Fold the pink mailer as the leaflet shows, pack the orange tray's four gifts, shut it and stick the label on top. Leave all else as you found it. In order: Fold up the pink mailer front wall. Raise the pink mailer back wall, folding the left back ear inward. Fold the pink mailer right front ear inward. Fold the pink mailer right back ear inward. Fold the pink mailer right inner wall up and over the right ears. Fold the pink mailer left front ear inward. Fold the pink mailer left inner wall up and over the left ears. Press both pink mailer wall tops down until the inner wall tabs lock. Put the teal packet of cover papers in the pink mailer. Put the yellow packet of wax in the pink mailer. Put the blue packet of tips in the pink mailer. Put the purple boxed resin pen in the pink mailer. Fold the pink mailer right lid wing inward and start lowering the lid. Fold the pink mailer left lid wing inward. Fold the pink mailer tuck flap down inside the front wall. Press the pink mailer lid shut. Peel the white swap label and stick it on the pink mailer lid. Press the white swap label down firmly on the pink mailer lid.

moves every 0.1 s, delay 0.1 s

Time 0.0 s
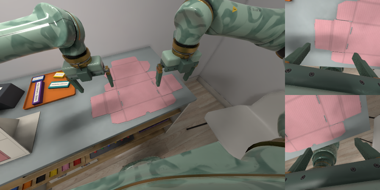C555 R528578317500600500597500524110e600532309 L451583313500600500597500525110e391532273 E485555

hold
R500500499 E509499
L500499499 E531496
L500499499 E562491
E594486
E621482
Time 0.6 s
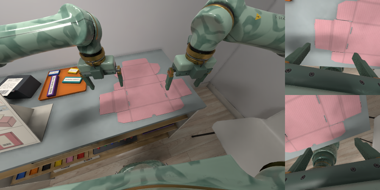C553 R546578308500600499600500503110e614533285 L470584321500600500600500503110e403533295 E498554

E639480
E645479
E638480
E619483
E590487
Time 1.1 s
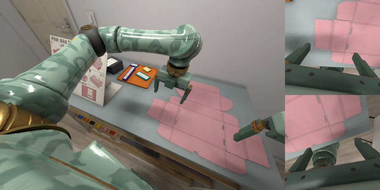C547 R586581254500600499576500434110e620535192 L538586316500600500576500435110e471535342 E541547

E555492
hold
hold
hold
hold
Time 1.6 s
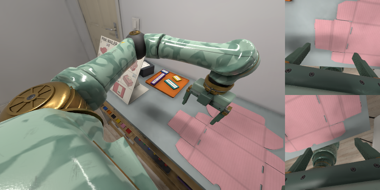C545 R589581237500600499562500421110e611536169 L554587306500600500562500421110e493535345 E552546

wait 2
E499500
E484502
E456506
E422510
E393514
E378516
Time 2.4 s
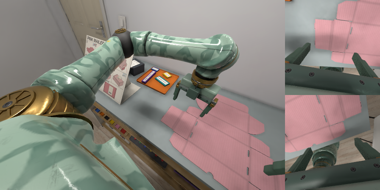C547 R585581256500600499577500436110e621535194 L537586316500600500577500436110e469535341 E539547

E379515
E397513
E429509
hold
hold
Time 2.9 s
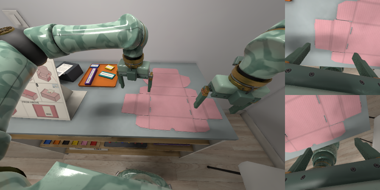C551 R558579299500600499599500486110e621534265 L485585324500600500599500486110e415533310 E508551

hold
hold
hold
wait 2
B499497500
B495489499
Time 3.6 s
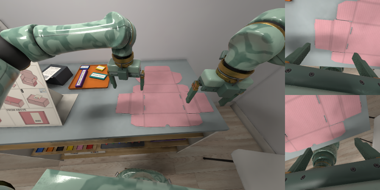C551 R556579301500600499599500489110e621534269 L482585324500600500599500489110e413533307 E506552

R501499499 B490479497
B485471495
B482465495
B481461495
B481460495
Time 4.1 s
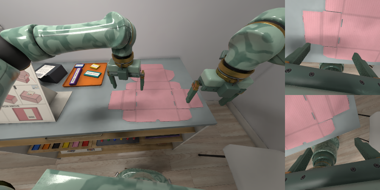C551 R556579301500600499599500489110e623534267 L482584324500600500599500489110e415533306 E506552

B482462495
B484468495
B488476496
B493485498
hold
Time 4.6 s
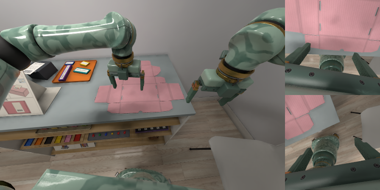C551 R556579301500600500599500489110e620534269 L482584324500600500599500489110e412533307 E506552

hold
hold
hold
hold
hold
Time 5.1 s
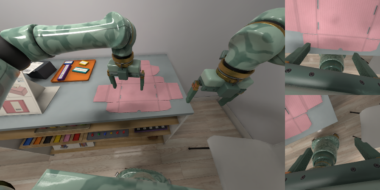C551 R556579301500600499599500489110e620534269 L482584324500600500599500489110e412533307 E506552

hold
hold
hold
L501500501501502499500
L502500504502504498500
L503500506503505497500e498500499
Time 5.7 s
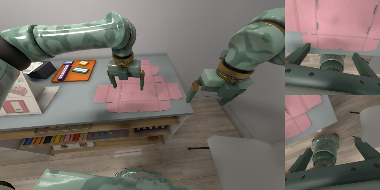C551 R556579301500600499599500489110e620534269 L483585324501600501599499487110e412534307 E506552

L504500507504506496500e497499499
L505500508505508496500e497501499
L506501511506510495500e497502499
L508500513507511494500e497503499
L508499515509513494500e496505499
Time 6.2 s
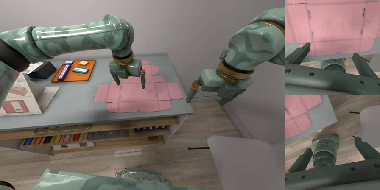C551 R556579301500600499599500489110e620534269 L486585330510599509596493472110e410535307 E506552

L508498518511515494500e494503498
L509497519513516494500e495503498
L510494521515518494500e493504497
L511492522518520495500e493504497
L510490524520521496500e492504497
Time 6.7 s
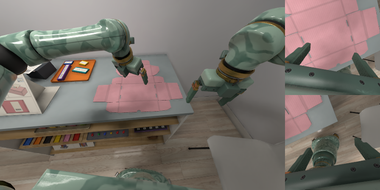C551 R556579301500600499599500489110e620534269 L491583341526593527581494442110e407537305 E506552

L510488525522523497500e492505497
L511485525525524498500e491506496
L510482524528525500500e492506496
L510478523531526502500e490506495
L510475521534526504500e490506495
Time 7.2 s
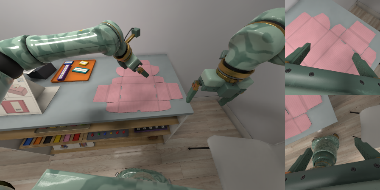C551 R556579301500600499599500489110e620534269 L496576354545574550547527416110e403539304 E506552

L509472519537526506500e490506495
L508470515540526508500e489506494
L507469511542525511500e489506494
L507468506545524513500e490507494
L506468501547523514500e490507494
